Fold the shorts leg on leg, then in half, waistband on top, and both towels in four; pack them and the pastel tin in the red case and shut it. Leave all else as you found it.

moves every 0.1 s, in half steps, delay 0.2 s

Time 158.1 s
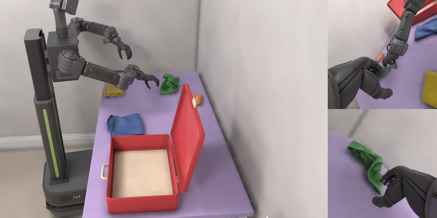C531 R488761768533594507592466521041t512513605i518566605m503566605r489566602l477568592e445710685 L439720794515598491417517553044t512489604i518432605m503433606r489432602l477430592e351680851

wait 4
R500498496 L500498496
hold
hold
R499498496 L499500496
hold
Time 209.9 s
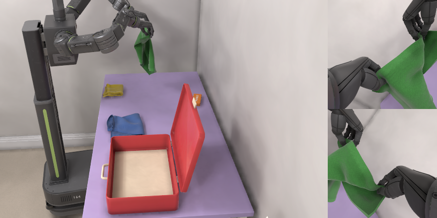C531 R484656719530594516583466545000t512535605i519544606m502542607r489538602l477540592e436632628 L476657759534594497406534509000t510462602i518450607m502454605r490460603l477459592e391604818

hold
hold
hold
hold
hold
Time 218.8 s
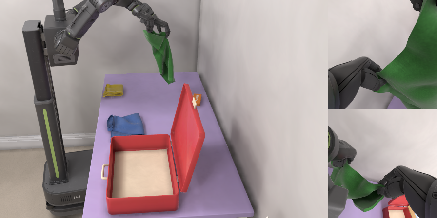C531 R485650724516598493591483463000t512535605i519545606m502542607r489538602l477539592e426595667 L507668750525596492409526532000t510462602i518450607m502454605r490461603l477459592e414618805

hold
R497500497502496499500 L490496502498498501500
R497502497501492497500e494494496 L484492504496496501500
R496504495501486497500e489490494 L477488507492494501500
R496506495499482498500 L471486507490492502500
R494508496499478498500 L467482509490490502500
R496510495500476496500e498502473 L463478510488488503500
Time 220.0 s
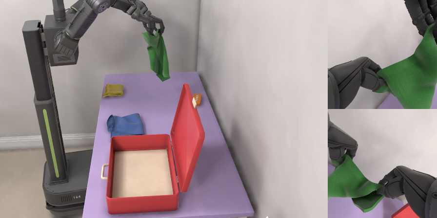C531 R485653723521598498597479488000t512535605i519545606m502542607r489538602l477540592e424594658 L497663754525595482405527517000t510462602i518450607m502454605r490461603l477459592e405611811

R497516493500464496500e524542441 L449472514484482502500
R497516493500464496500e526548440 L451474513484482504500
R497514493500466496500e521544444 L452474515484484504500
R497514493501468497500e513536452 L456474513484484504500
R497512493501470497500 L458476512486486503500
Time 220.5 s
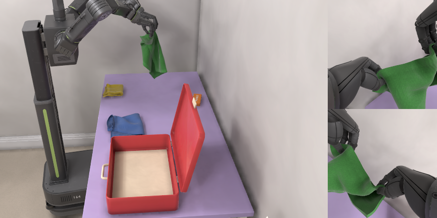C531 R485657721523597503596476512000t512535605i519545606m502542607r489538602l477540592e428602646 L487657756525593475404527501000t510461602i518450607m502454605r490461603l477459592e397607817

R497510493501474497500 L461480511488486503500
R498510494500476496500 L465482510490488502500
R498508494501480497500 L471484507490490502500m502510495
R499508496499484498500 L477486507492492501500
L483490505
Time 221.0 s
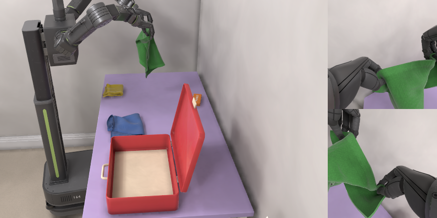C531 R485659720524597508592474529000t512535605i519544606m502542607r489538602l477540592e429607639 L480653758527591469404525490000t510461602i518450607m503454605r490461603l477459592e391606821

R497502499
hold
hold
hold
L497498503
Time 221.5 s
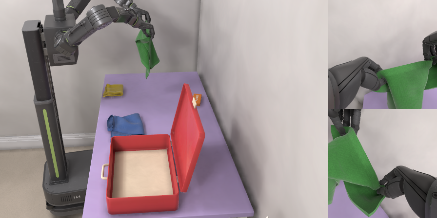C531 R485660720524597509591474533000t512536605i519544606m502542607r489538602l477540592e429608638 L478652759527591468404524488000t511461602i519450607m504453605r490461603l477459592e389606822

Lt505482491i498519492m500508496
L496498506t504486494i498516494m500507497
L495496509t504490496i498514495m500506498
L496496510t504492497i498513495m501505498
L496496510t503494498i498512496
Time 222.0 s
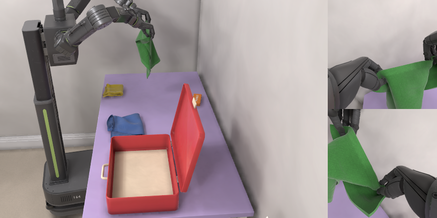C531 R485660720524597509591474533000t512536605i519544606m502542607r489538602l477539592e429608638 L478652760527591468404524488000t510462602i519450607m503453606r490461603l477459592e389606822

L496496510t503495498i499511496m501504498
L495496509t503496499i499511497
L495496509t502496499i498510497
L495496509t502496499i498510497m500503499
L496496510
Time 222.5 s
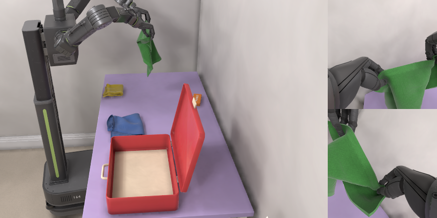C531 R485660720524597509591474533000t512536605i519544606m502542607r489538602l477540592e429608638 L478652761527591468404524488000t512464604i519450607m504454606r490461603l477459592e388607824

hold
L496498506
Lt501495499
hold
Ll500501500
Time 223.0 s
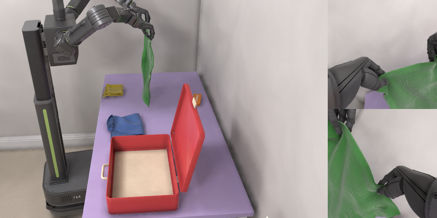C531 R485660720524597509591474533000t512536605i519544606m502542607r489538602l477539592e429608638 L478652763527591468404524488000t512465604i518453606m503454606r490461603l477459592e387607825

Lt501495498
Lm500504498r500501500
hold
hold
hold
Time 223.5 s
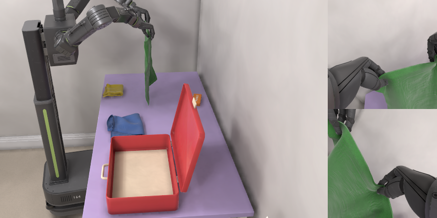C531 R485660720524597509591474533000t512536605i519544606m502542607r489538602l477540592e429608638 L478652763527591468404524488000t512466604i518453606m503454606r490461603l477460592e387607825

hold
hold
hold
hold
hold
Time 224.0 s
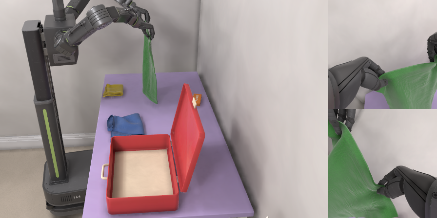C531 R485660720524597509591474533000t512536605i519544606m502542607r489538602l477539592e429608638 L478652763527591468404524488000t512466604i518453606m503455606r490462603l477460592e387607825

hold
hold
hold
hold
hold
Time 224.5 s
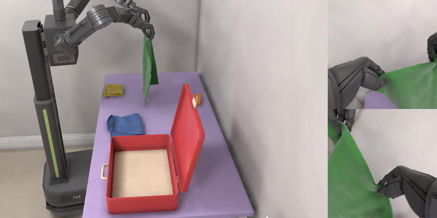C531 R485660720524597509591474533000t512536605i519544606m502542607r489538602l477540592e429608638 L478652763527591468404524488000t512466604i518453606m503455606r490462603l477460592e387607825

hold
hold
hold
hold
hold
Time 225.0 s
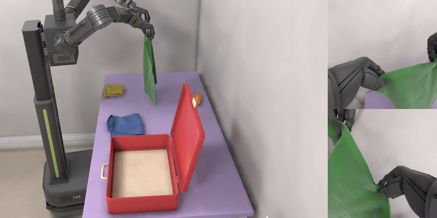C531 R485660720524597509591474533000t512536605i519544606m502542607r489538602l477540592e429608638 L478652763527591468404524488000t512466604i518453606m503455606r490462603l477460592e387607825

hold
hold
hold
hold
hold
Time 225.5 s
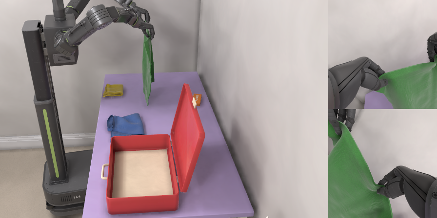C531 R485660720524597509591474533000t512536605i519544606m502542607r489538602l477539592e429608638 L478652763527591468404524488000t512466604i518453606m503455606r490462603l477460592e387607825

hold
hold
hold
hold
hold
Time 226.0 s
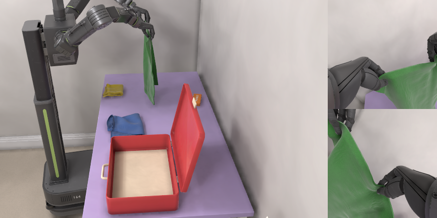C531 R485660720524597509591474533000t512536605i519544606m502542607r489538602l477540592e429608638 L478652763527591468404524488000t512466604i518453606m503455606r490462603l477460592e387607825

hold
hold
hold
hold
hold
